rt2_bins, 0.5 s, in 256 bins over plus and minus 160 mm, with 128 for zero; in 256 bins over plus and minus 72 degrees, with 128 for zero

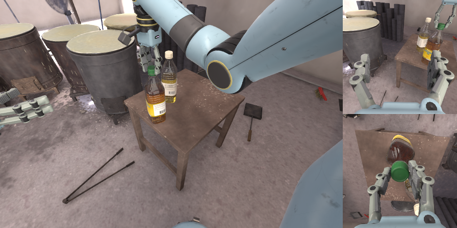R 544 -361 282, 0 0 -100, 99 11 0, 35. L 627 -11 305, 39 -91 -14, -92 -39 -1, 104. Camera 133 -57 564, 50 -49 -71, -70 -71 0

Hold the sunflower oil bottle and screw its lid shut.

0 151 141 140 128 128 137 192 127 128 131 127 129 127 0
